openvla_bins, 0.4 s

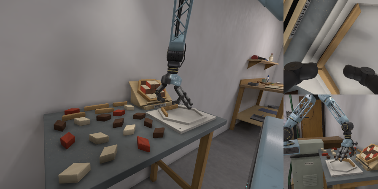R 157 49 774, -8 96 27, 91 18 -38, 41, tips 0 -33 158, 30 125 157, 0 31 160, -30 122 159. Base. Camera 295, 7 -97 -24

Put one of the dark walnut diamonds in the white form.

109 132 105 136 34 101 68 128 128 128 128 128 128 128 128 128 128 128 128 128 128 128
